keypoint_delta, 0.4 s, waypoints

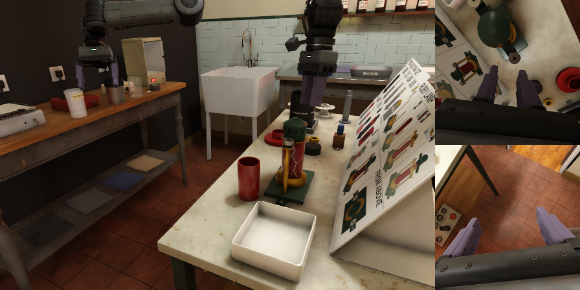R -388 164 887, 12 82 -56, -98 0 -21, 94. L 237 193 704, -10 99 -13, -28 10 95, 34. Base. Camera 415, -2 40 91, 100 4 0

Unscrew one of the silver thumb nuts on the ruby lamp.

R500500500 L485503490559500516474505526 B500500500
